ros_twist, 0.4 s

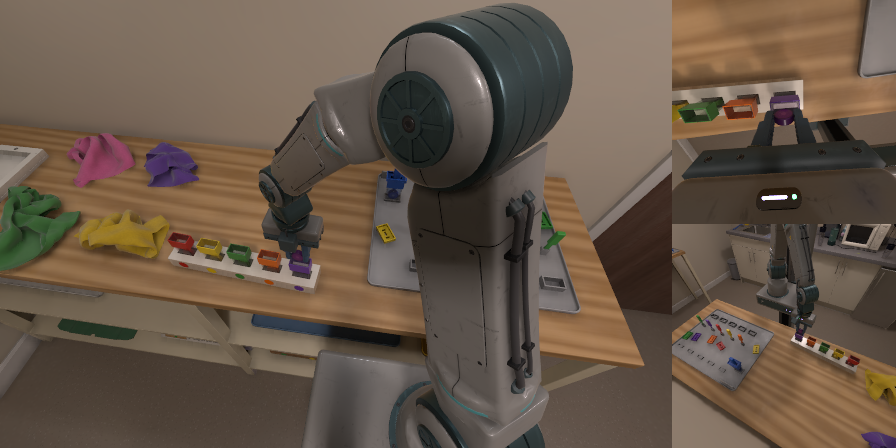R 352 299 983, 0 1 -100, -7 -100 -1, 28. Base. Camera -3 161 1573, 60 9 -79, 15 -99 0

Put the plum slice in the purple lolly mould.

twist: {linear: {x: 0.001, y: -0.004, z: -0.039}, angular: {x: 0.00, y: 0.00, z: 0.00}}
gripper: {position: 0.027}
cmd_vel: {linear: {x: 0.000, y: 0.000}, angular: {z: 0.000}}
